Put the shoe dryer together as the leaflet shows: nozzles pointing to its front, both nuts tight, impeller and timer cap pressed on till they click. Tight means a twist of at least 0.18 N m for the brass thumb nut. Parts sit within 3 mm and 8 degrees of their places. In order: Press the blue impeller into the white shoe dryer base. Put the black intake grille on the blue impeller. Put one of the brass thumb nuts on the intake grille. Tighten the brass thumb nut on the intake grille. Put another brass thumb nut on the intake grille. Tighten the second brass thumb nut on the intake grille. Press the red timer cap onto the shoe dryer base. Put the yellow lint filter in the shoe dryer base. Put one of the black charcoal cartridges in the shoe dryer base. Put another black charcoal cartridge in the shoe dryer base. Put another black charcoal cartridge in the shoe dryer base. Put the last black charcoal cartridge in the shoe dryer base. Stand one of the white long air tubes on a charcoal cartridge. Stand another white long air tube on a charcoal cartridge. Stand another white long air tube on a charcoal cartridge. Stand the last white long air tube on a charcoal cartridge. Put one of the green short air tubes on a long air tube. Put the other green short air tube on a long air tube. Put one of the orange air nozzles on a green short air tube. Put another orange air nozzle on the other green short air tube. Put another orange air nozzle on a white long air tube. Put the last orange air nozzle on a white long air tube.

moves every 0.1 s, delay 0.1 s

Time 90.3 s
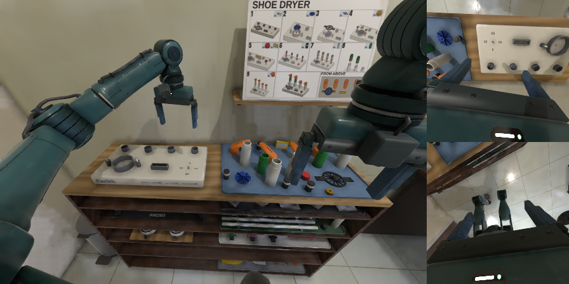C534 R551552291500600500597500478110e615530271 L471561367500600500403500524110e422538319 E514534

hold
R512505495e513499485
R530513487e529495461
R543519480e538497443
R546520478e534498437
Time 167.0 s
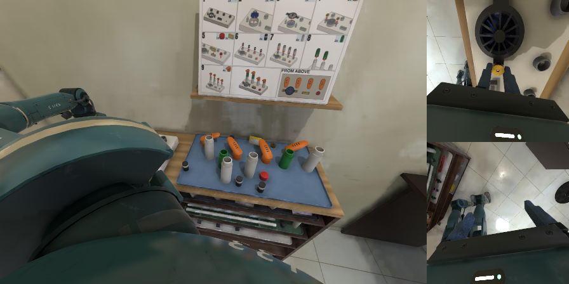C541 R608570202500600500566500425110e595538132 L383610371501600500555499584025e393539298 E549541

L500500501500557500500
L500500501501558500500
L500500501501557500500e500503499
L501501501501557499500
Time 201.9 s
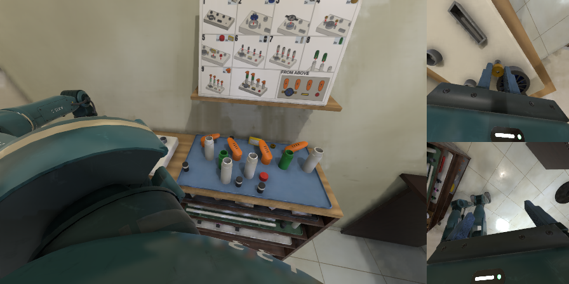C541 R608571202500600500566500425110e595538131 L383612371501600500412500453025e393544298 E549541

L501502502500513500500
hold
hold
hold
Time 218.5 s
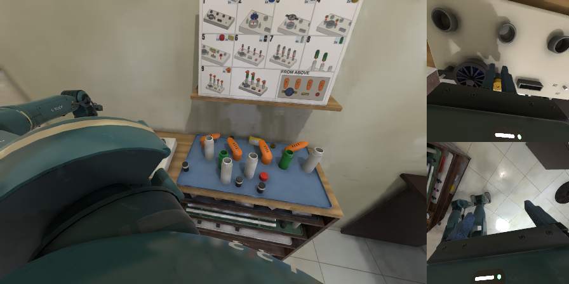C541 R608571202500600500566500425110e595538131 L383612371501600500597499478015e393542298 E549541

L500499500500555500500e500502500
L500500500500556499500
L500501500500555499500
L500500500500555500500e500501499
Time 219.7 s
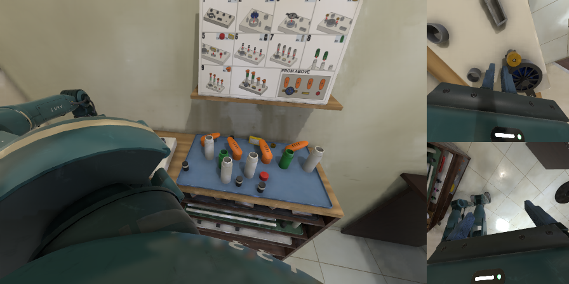C541 R608570202500600500566500425110e595538131 L383612371501600500425501434015e393542298 E549541

L500500500
L500499500
L500492500
L500484500500499500523e499498498
Re499497499 L499480499500497500500
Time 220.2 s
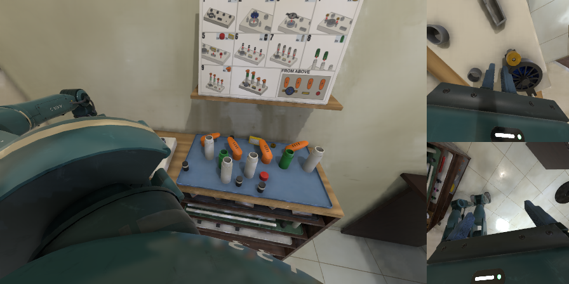C541 R608570202500600500566500425110e595538131 L383610371501600500425501434015e393542297 E549541

L499481497500493500500e498495495
Re499497499 L499485493500487500500e497496491
L499490489500482500500e496498487
L500494487501479500500e495496485
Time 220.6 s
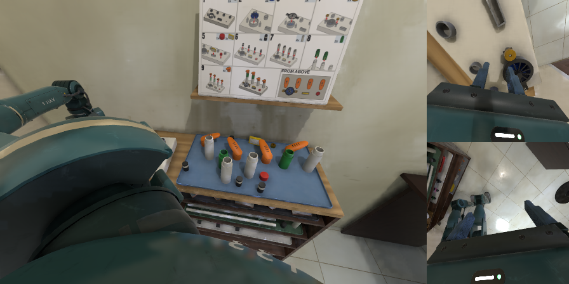C541 R608571202500600500566500425110e595538131 L383603369501600501435501424038e392540294 E549541

L501500485500477500500e496498484
L503504486500478500500e497500486
L503508488500479500500e498503488
L502508492500484500500
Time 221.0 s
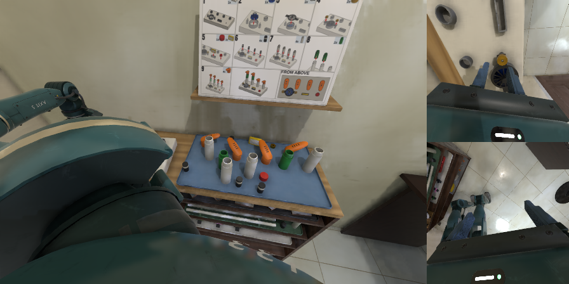C541 R608571202500600500566500425110e595538131 L384603364501600501459501409038e391540289 E549541

L502507496500489500500
L501505498500494500500
hold
hold
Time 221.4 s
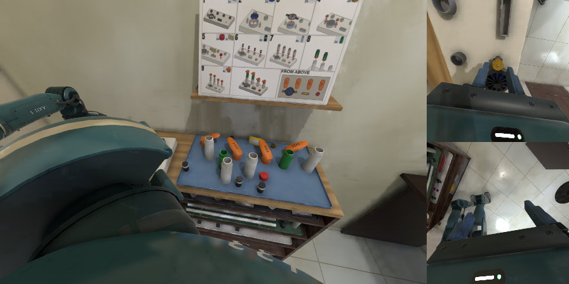C541 R608570202500600500566500425110e595538131 L384605362500600501476501403038e391540286 E549541

hold
L500507500
L500513500
L501514501
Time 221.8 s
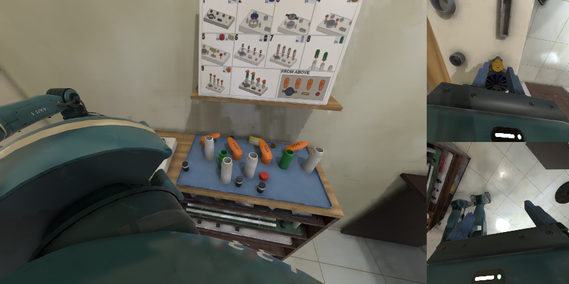C541 R608570202500600500566500425110e595538131 L384608362500600501475501403038e391541287 E549541

L501510501499501499500
L500505500
L500501499500500500500
L500500500
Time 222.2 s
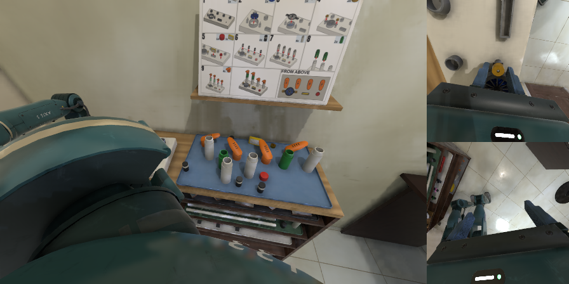C541 R608570202500600500566500425110e595538131 L384611362501600500475501403038e391542288 E549541

L500500500500500500477
L500500500500500500500
L500500500
hold
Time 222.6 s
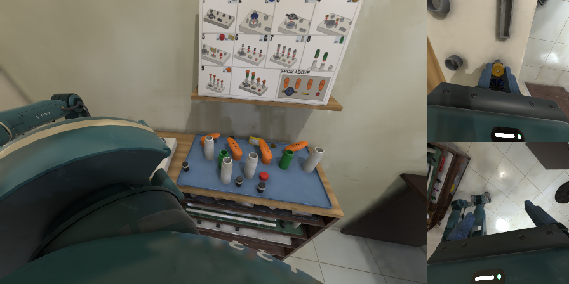C541 R608570202500600500566500425110e595538131 L385611362501600501475501403025e391542287 E549541

hold
hold
L500500501500522500500e500502501
Re500499500 L500500501500540500500
L500500500500532500500
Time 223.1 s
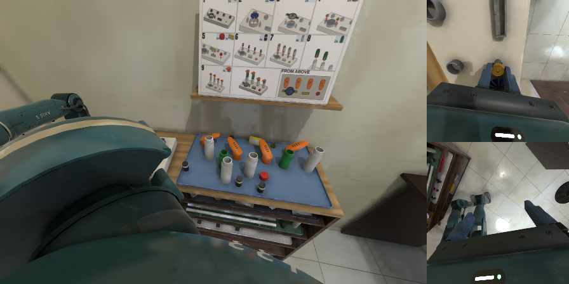C541 R608570202500600500566500425110e595538132 L384610362501600500449501414025e391542288 E549541

hold
hold
L501500500500501500500
L501500500500503500500
L501500500500515500500e500504500
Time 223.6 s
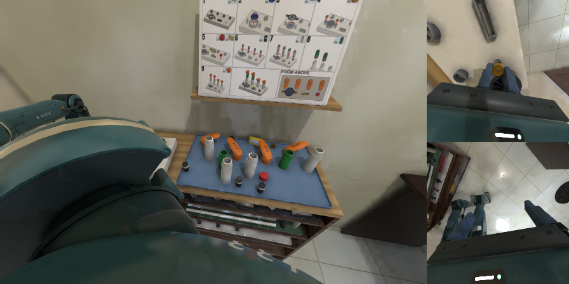C541 R608571202500600500566500425110e595538131 L384611362501600501440501420024e391542288 E549541

L500500500500526500500
L500500501500521500500
hold
hold
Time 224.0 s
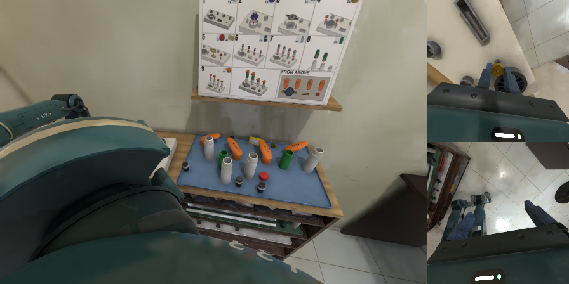C541 R608571202500600500566500425110e595538131 L384611362501600500422501437025e391542288 E549541

hold
L500500500500500500514
hold
hold
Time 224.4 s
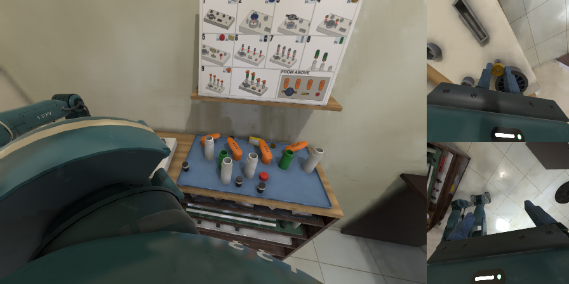C541 R608571202500600500566500425110e595538131 L384611362501600500422501438034e391542288 E549541

hold
hold
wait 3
L500490500
L501481500
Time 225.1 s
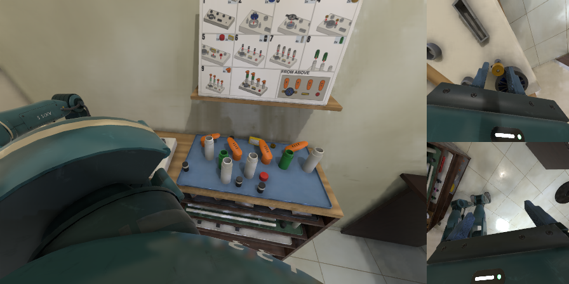C541 R608571202500600500566500425110e595538131 L384610362501600500422501438039e391542287 E549541

L506477499500498499500
L514480498499494499521e499496498
L530482497497488498500
L545484496496483496500
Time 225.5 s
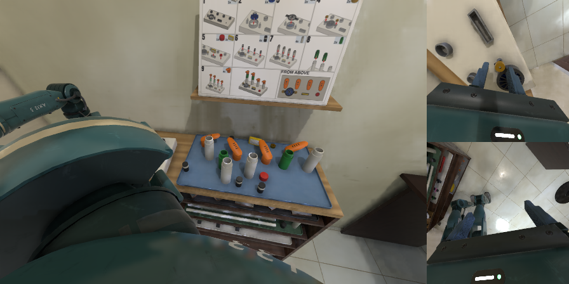C541 R608571202500600500566500425110e595538131 L391601361502600499427501431048e391539286 E549541

L554487495496479495500
L557490495496478495500e500501502
L558492495497477495500
L559493495497477494500
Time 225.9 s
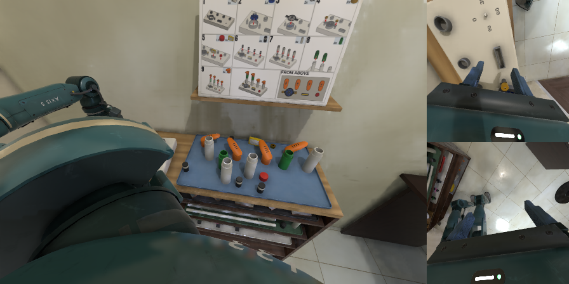C541 R608571202500600500566500425110e595538131 L411597359509599495448501415060e391539287 E549541

L560493495497477494500
L560493495498477494500e502504510
L559494496499477494500
L559494496499477493500
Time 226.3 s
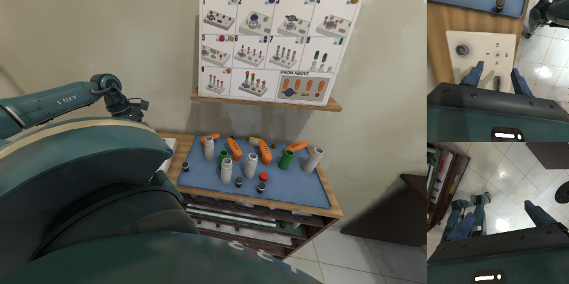C541 R608571202500600500566500425110e595538131 L439594356519598497483501401060e392539292 E549541

L560494496499477493500
L559494497500477493500e504503518
L558494497501477493500e506503520
L558494497501477493500e508502524
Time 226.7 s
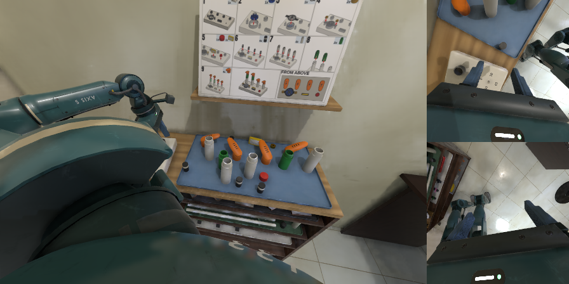C541 R608571202500600500566500425110e595538131 L463591355528596505516500401060e394540299 E549541

L559494498502476493500e511500530
L558495499502476493500e514500534
L557496499503477493500e518499538
L558497499504477492500e526500544
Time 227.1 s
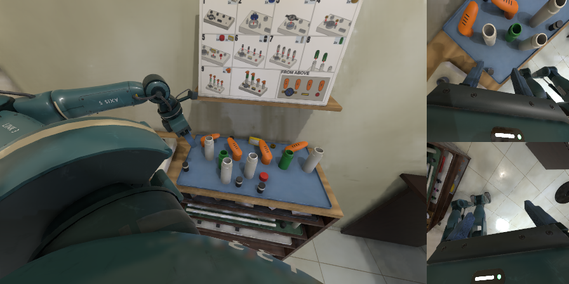C541 R608571202500600500566500425110e595538131 L485589354533593516544500410060e398540309 E549541

L559498501505476492500
L559500502506476492500
L557502504507476493500
L556502505508477493500
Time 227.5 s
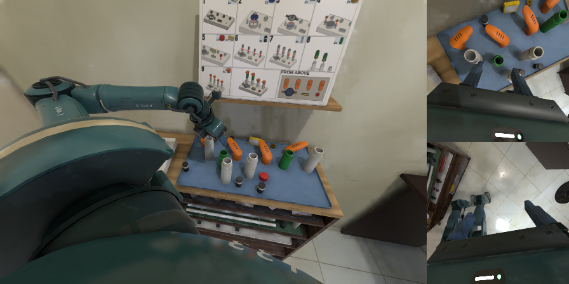C541 R608571202500600500566500425110e595538131 L509589354534588534571500430060e412540330 E549541

L555503507509477493500
L556505506510476493500
L556508505511475494500e587510529
L554511503512475495500
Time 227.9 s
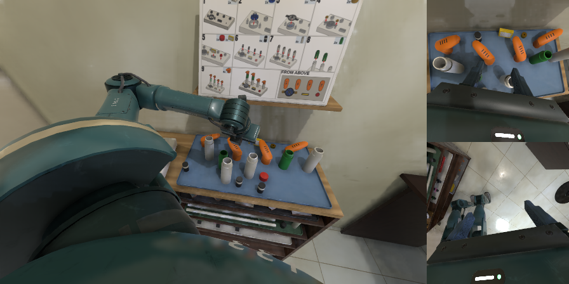C541 R608571202500600500566500425110e595538131 L533591357527579555590499457060e442542348 E549541

L551515502512475496500
L546520501510475498500e585513494
L536525505506476499500e571507488
L526526510502477499500e555501486
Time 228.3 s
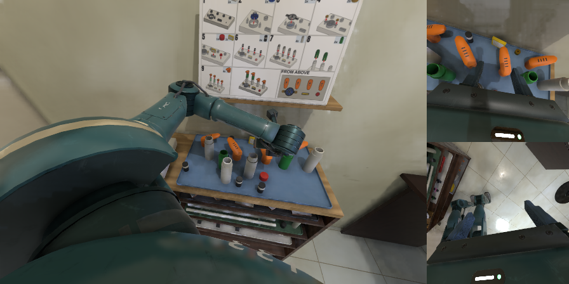C541 R608571202500600500566500425110e595538131 L553598358506569573600499492060e479548352 E549541

L516526518498479499500e537504488
L510522524495482499500
L506517525494487499500
L505508521495493499500
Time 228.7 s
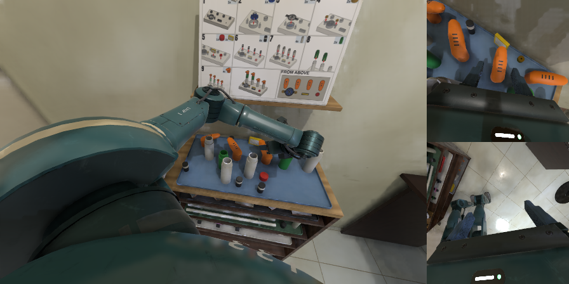C541 R608571202500600500566500425110e595538131 L560608366485571569598499522060e496550347 E549541

L502503512497497499500
hold
hold
hold
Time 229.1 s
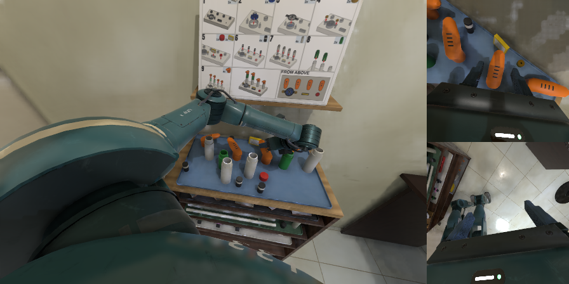C541 R608571202500600500566500425110e595538131 L561609370483574566597499526060e498551346 E549541

L499509504
L498517508499500500500
L498520509
L499516507
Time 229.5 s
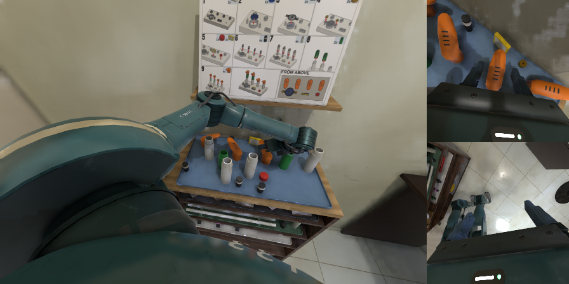C541 R608571202500600500566500425110e595538131 L560615372483574565596499526060e497553346 E549541

L499513504
L499509503
L499505502
hold
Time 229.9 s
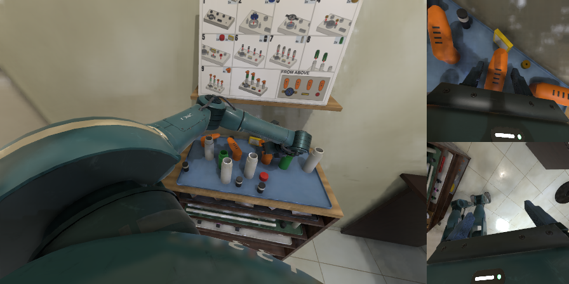C541 R608571202500600500566500425110e595538131 L560619374483574565597499526060e497555345 E549541

hold
L500500500500501500471
hold
L500500500500500500500
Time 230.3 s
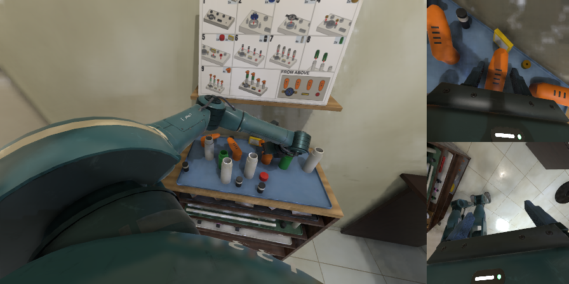C541 R608571202500600500566500425110e595538131 L560619374483574565597499525052e497555346 E549541

hold
hold
hold
hold
L500500500500500500490
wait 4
L500493498
L500486495501502500500
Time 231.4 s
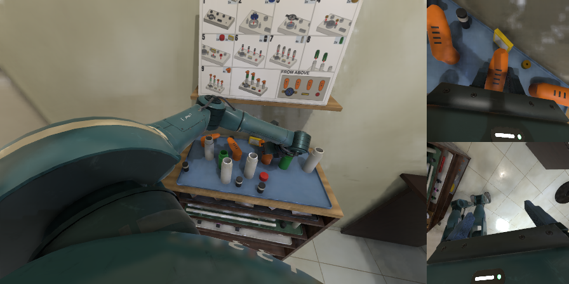C541 R608571202500600500566500425110e595538131 L560619374483574565597499526038e497555346 E549541

L501483486503505500500
L502484476505508501500
L504481468505513501500
L506478465503517501500
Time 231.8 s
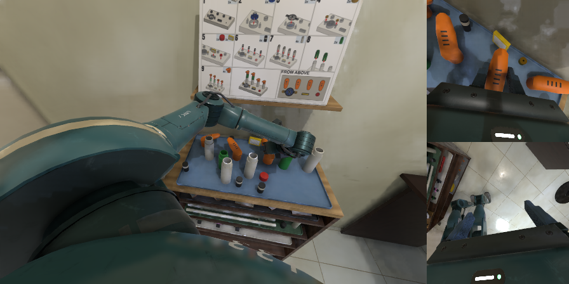C541 R608571202500600500566500425110e595538131 L560613368488571569598499519038e496553347 E549541

L508481466501519501500
L511488468499520501500
L518496467498523500500e502492500
L524501464498526500500
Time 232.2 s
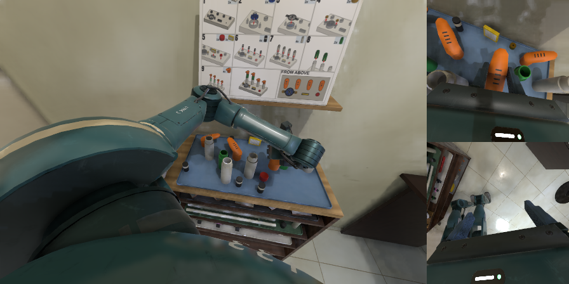C541 R608571202500600500566500425110e595538131 L563605354506570572600499492038e494549348 E549541

L528507464498527501500
L529511469497526501500
L529515474497525501500
L527517478497523501500
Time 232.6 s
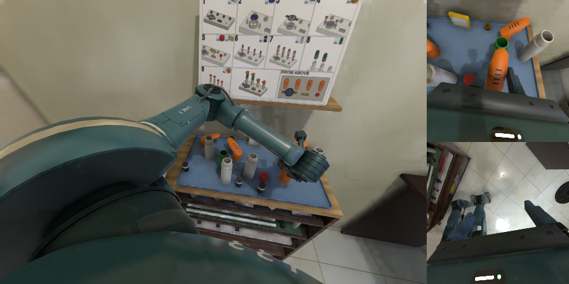C541 R608571202500600500566500425110e595538131 L574608340531572562590500456038e497549347 E549541

L520519484498517501500
L513517491499511500500e503505498
L506511496e502502499
L502504499500502500500
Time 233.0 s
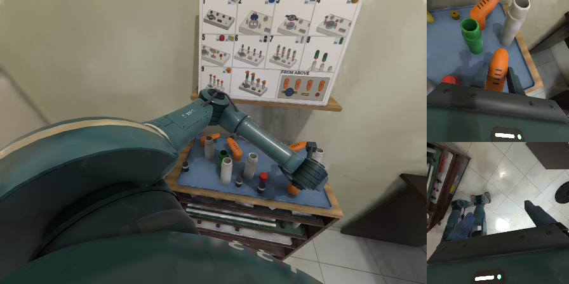C541 R608571202500600500566500425110e595538131 L583615332545574550575499434038e499551345 E549541

hold
hold
L500503501500499500500
L501507501
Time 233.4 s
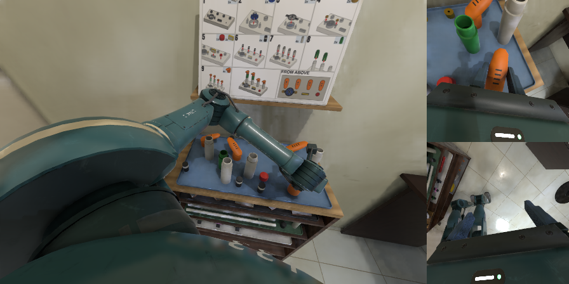C541 R608571202500600500566500425110e595538131 L583616332546574550574499433038e499551345 E549541

L500508501500499500500
L500506500
L500504500
hold
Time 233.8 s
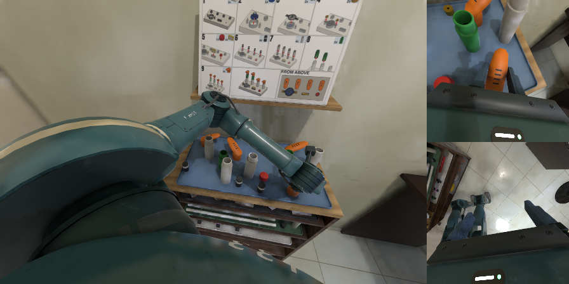C541 R608571202500600500566500425110e595538131 L584619333545574550575499434038e500553345 E549541

hold
L500500500500500500514
hold
hold
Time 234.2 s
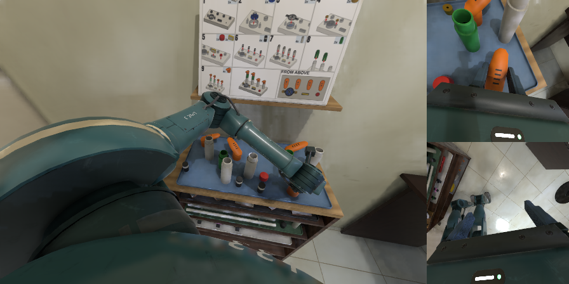C541 R608571202500600500566500425110e595538131 L584619332545574550575499434049e500553345 E549541

L500499500
hold
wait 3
L498491497
L495482495
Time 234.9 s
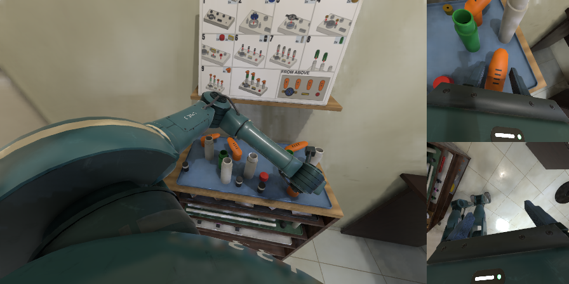C541 R608571202500600500566500425110e595538131 L584618332545574550575499434052e500553345 E549541

L493477496500499499500
L491479501501497499493
L486480513503494498500e489489506
L480482525504491497500e483488508
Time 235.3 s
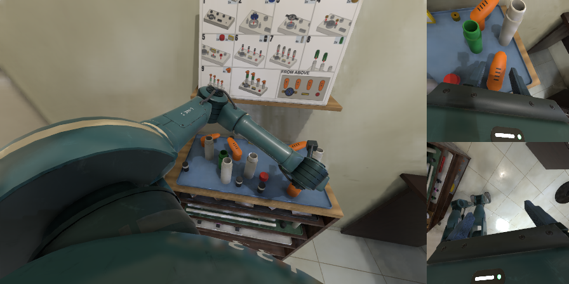C541 R608571202500600500566500425110e595538131 L580609332545573552577499436047e497548347 E549541

L475484537506488496500
L472487544507487495500
L472490544508487495500
L475494541507487496500
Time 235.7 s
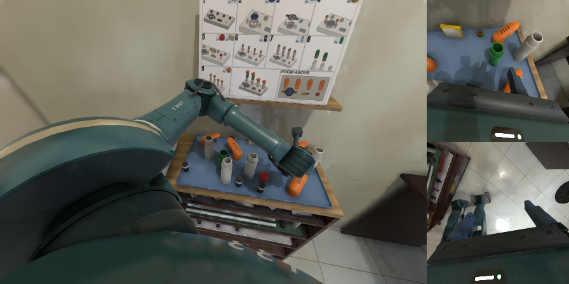C541 R608571202500600500566500425110e595538131 L570603348539565565587498450045e486546351 E549541

L483503540506489498500e487499503
L492512540504492499500
L499518541502493500500
L503521542500494500500
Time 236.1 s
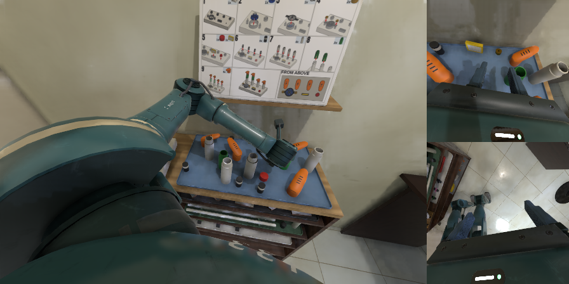C541 R608571202500600500566500425110e595538131 L564605365531558575593499463045e482547351 E549541

L509515537499495500500
L513509533497495501500
L517508526494496502500
L520511521492498502500
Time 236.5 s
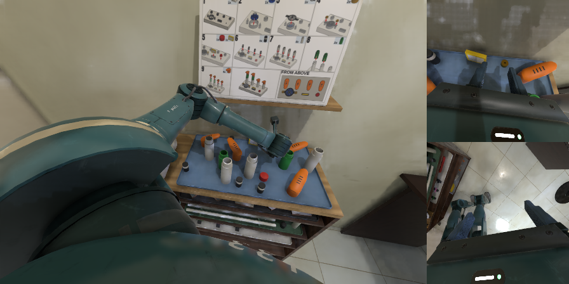C541 R608571202500600500566500425110e595538131 L567611379525560576595499470045e485550351 E549541

L520518514489500503500
L518524509487502504500
L513525503487503503500
L508520500490503503500
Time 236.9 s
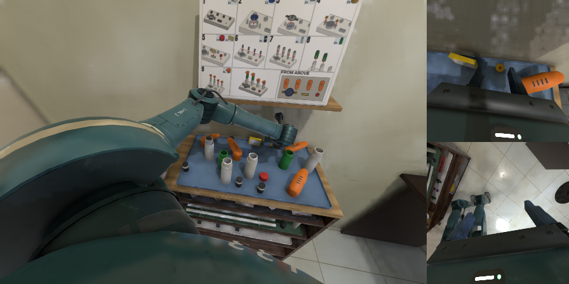C541 R608571202500600500566500425110e595538131 L575620386520573565596499471045e494553347 E549541

L504512498494502502500
hold
hold
hold
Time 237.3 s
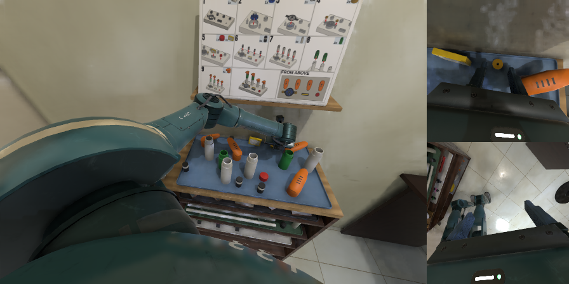C541 R608571202500600500566500425110e595538131 L577624385520579559595499469045e495554346 E549541

L502506507
L503512513
L504514513
L503510510
